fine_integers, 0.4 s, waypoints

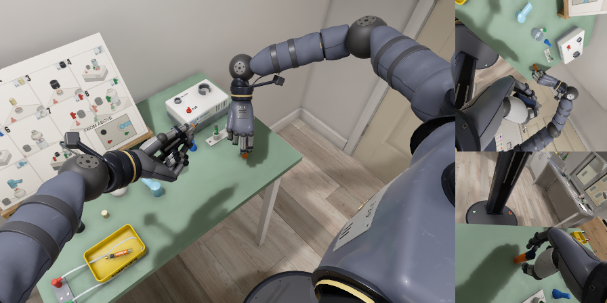R 486 -180 68, 0 0 -100, -67 74 0, 32, tips 15 23 124, 24 70 125, 6 70 125, -10 40 66, -21 39 60. L 479 40 304, -2 -99 12, 3 12 99, 12, tips 15 -32 125, 23 -60 125, 6 -58 125, -10 -43 56, -22 -42 51. Base. Camera 139 287 786, 40 -45 -80, -74 -67 1
48614,-18002,6777,-11311,29281,-23,3203,1513,2325,12427,2378,7024,12533,612,7032,12505,-962,4020,6618,-2134,3874,5998,47950,4040,30417,14480,40,-342,1197,1496,-3209,12451,2335,-5983,12530,619,-5830,12480,-1041,-4343,5558,-2200,-4167,5100,0,0,0

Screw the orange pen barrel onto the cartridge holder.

48576,-17989,6556,-11244,29297,-22,3082,1521,2512,12425,2379,6918,12534,613,6842,12508,-964,4027,6633,-2059,3878,5928,47935,4038,30426,14480,38,-342,10,1637,-4719,12017,2177,-5197,12239,566,-5036,12085,-1063,-4375,5529,-2155,-4154,5125,-1,0,1
